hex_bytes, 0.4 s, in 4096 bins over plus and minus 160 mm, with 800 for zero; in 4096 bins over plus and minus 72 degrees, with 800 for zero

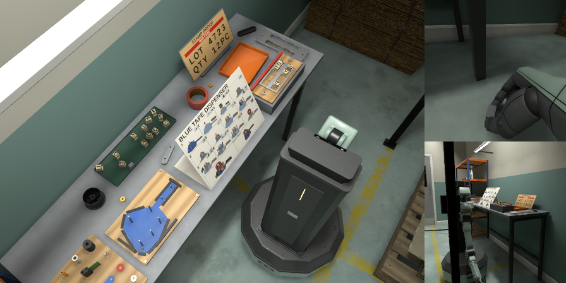R 583 2253 1220, -50 86 -12, -21 2 98, 11, tips 19 35 149, 21 76 150, 8 53 76, -13 50 68. Base. Camera 2296, -2 87 50, 100 2 0

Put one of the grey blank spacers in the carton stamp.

8C5712525800800800FFF80080080080080080080080080080080B7F2800800800
